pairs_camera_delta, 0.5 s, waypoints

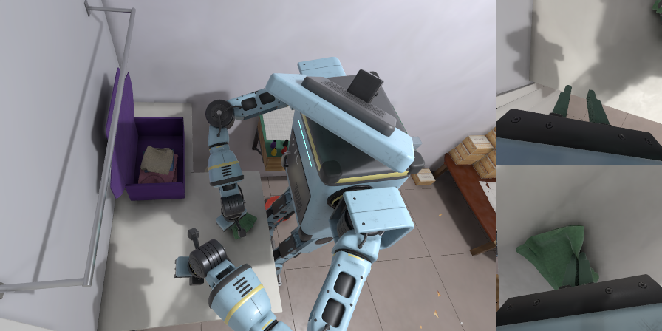R -70 242 1186, -8 52 85, -75 53 -39, 3. L -179 323 883, -39 47 79, 92 12 38, 30. Base. Camera 1139, 13 -55 -82

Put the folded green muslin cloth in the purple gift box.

R: position x=+37 y=-97 z=-63 rotation rx=-1.7 ry=-2.9 rz=+0.2 grip=+1 | base forward=+0 left=+0 turn_left=+0.0
